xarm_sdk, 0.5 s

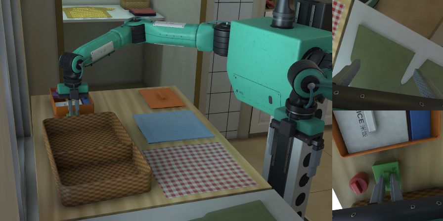R 645 -463 807, 1 0 -100, -96 27 -1, 11. L 456 424 988, 0 0 -100, 0 100 0, 110. Base. Camera 1223 975 1490, -53 -75 -40, -82 56 4
right.set_servo_cartesian([644.5, -462.6, 807.3, -179.4, -0.1, -105.9])
right.set_gripper_position(85)
left.set_servo_cartesian([456.5, 424.5, 988.2, -179.9, -0.1, -180.0])
left.set_gripper_position(850)
base.move(0.0, 0.0, 0.0)

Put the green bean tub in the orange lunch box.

right.set_servo_cartesian([641.6, -478.0, 876.1, -179.3, 0.0, -105.9])
right.set_gripper_position(3)
left.set_servo_cartesian([456.3, 424.4, 988.4, -179.9, -0.1, -180.0])
